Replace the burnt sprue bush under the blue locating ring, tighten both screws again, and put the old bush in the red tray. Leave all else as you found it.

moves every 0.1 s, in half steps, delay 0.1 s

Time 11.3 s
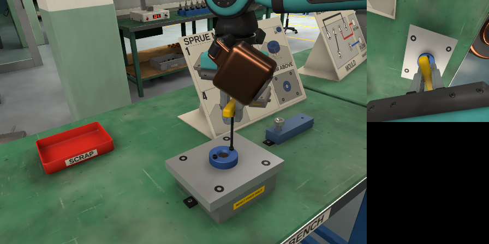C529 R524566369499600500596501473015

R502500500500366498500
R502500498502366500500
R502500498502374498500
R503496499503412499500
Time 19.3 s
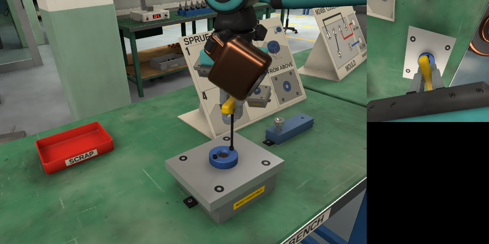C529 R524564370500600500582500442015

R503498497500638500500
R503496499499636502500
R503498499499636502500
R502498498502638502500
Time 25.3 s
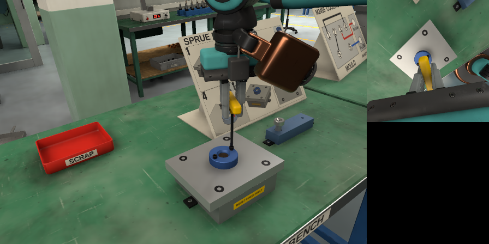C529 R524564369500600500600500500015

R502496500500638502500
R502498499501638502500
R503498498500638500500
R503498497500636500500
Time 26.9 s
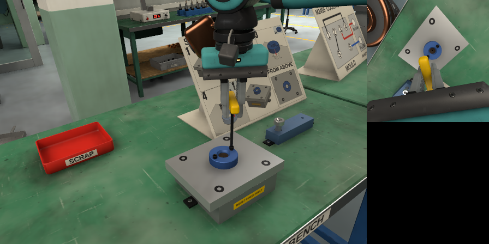C529 R524564369500600500402500522015

R502496499500638500500
R502498499500638500500
R501498499500630500500
R501502498500592500500
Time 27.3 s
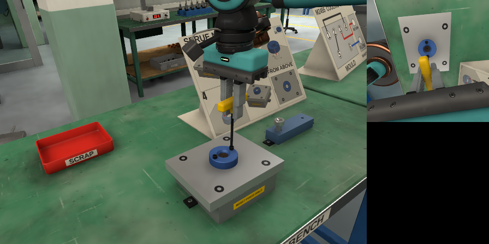C529 R524564369499600500441500581015

R501504498498548499500
R502508501498516499500
R502508500
hold
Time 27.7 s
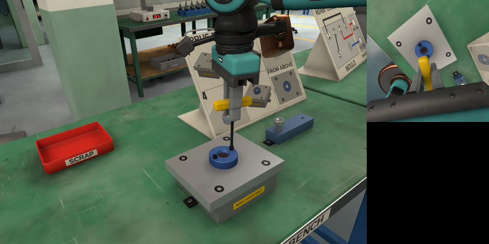C529 R524565369500600500478500598015

hold
R502500498500454500500
R502500498500410500500
R502500499500374500500
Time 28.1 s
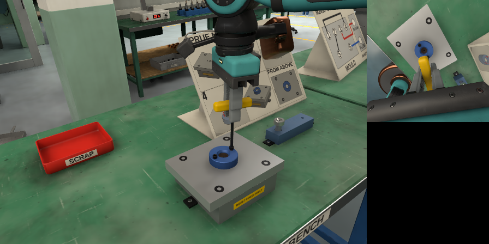C529 R524566369500600500474500596015

R503500499500364500500
R503500500500360500500
R501500499500360500500
R502500499501360502500
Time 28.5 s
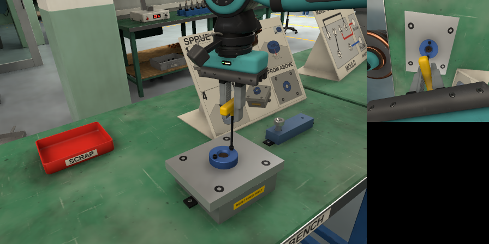C529 R524566369500600500414500552015

R502500499501362502500
R504500499500362502500
R502500498500362500500
R502500499500360500500
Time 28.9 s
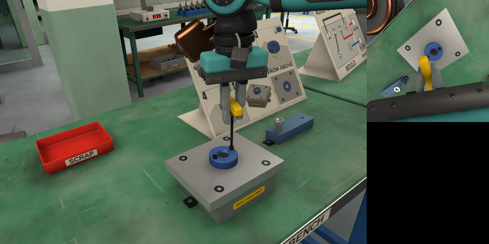C529 R524566369500600500404500473015

R503500499500360500500
R503500500499360502500
R503500500498360501500
R502500499499360498500
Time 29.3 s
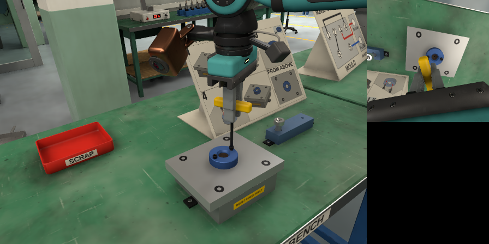C529 R524566369500600501463500407015

R502500499499362498500
R502500500500362498500
R502500500498362500500
R502500501498360499500
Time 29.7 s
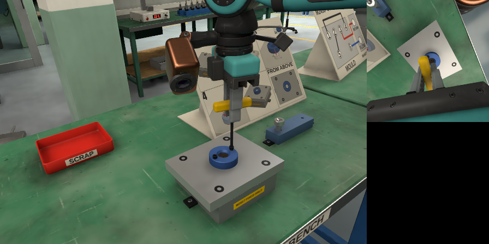C529 R524566369500600501533501405015

R503500499498360499500
R501500499501360499500
R502500499502362499500
R502500499501362497500
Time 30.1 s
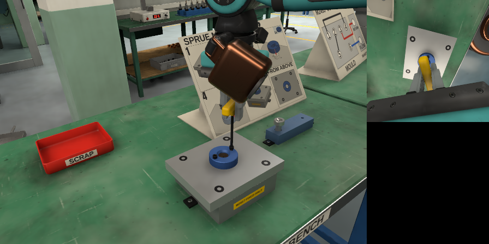C529 R524566369499600500591501459015

R502500500500362498500
R502500500500360498500
R502500498500368498500
R503496499501406498500
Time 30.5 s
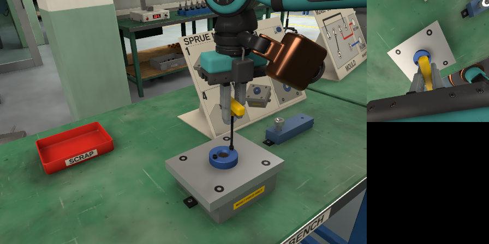C529 R524566369499600500592501538015

R501494498501450498500
R501490499
R501486499500502500500
R503488500500544500500
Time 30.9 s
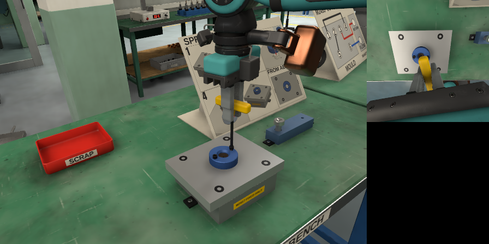C529 R524565369500600500569500572015

R503492500500588500500
R503496500500622500500
R501498498500634500500
R503498499499636502500
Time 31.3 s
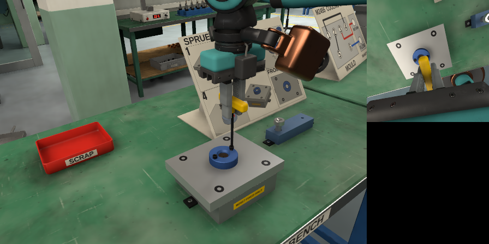C529 R524564370501600500595499530015

R502498498500638502500
R504496498500638502500
R502496500500638502500
R502498499501636502500
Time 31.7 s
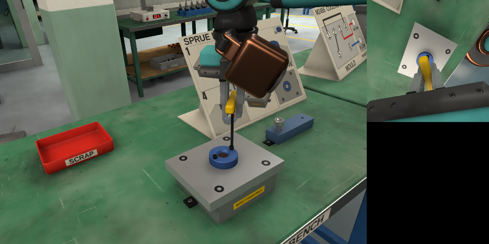C529 R524564369500600500592500460015

R502498499501636502500
R501498499500638500500
R503496499500638500500
R503498499500638500500
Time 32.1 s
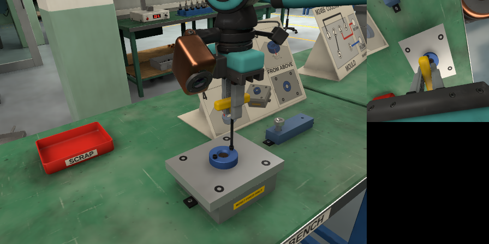C529 R524564369500600500524500403015

R502498498502638500500
R502498498502638502500
R501496498502638501500
R502496499501636502500
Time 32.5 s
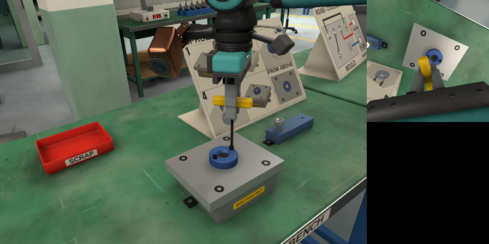C529 R524564369500600500446500416015

R502496499500636500500
R503498500500638500500
R503498499501638498500
R502498499501638498500
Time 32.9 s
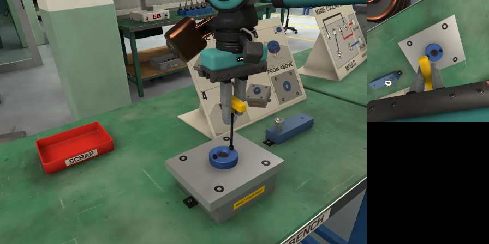C529 R524564369500600500402499482015

R500498498500638498500
R500498498500638500500
R500498500500638500500
R502496499500636500500
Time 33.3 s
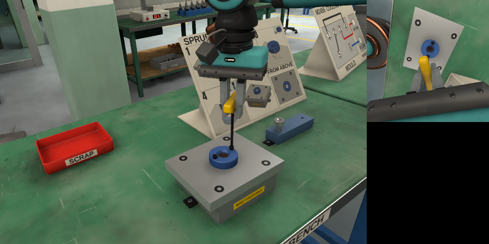C529 R524564369500600500414500551015

R503498500500630500500
R503500500500592500500
R503504499
R501506498498516499500
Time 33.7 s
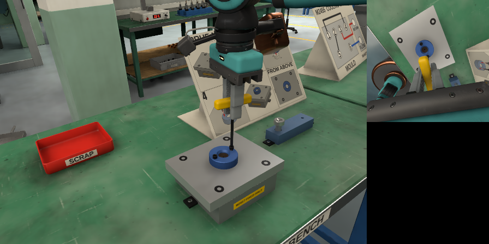C529 R524564369499600500472499596015

R500508498
hold
hold
hold
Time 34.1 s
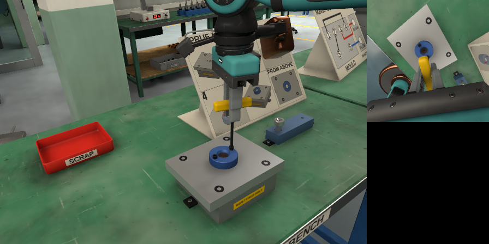C529 R524565369500600500479500598015

R502500498500454500500
R502500498500408500500
R502500499500372500500
R503500499500362500500
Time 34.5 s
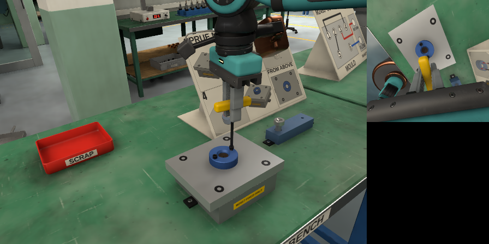C529 R524565369500600500450500587015

R503500500500358500500
R501500499500358500500
R502500499500358500500
R502500499501360502500
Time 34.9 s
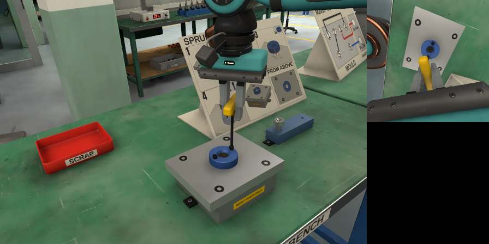C529 R524565369500600500405500532015

R502500500500360502500
R502500498500358502500
R502500499500358500500
R503500499500358500500
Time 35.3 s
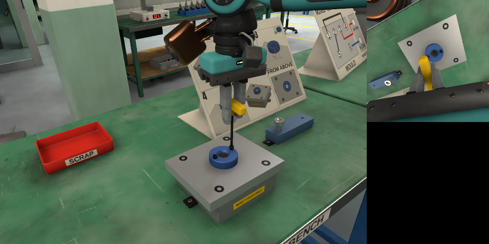C529 R524565369500600500418501443015

R503500500497360500500
R503500500497360500500
R502500499497360499500
R502500500500358500500
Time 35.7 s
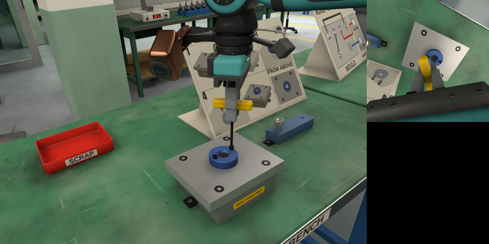C529 R524565369500600500476500403015

R502500498500358500500
R502500498498358500500
R503500499498360499500
R501500498498360499500
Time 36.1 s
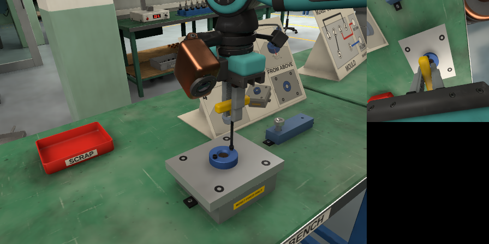C529 R524565369499600501564501423015

R501500499499360499500
R502500499501366497500
R502496499499404498500
R502494500
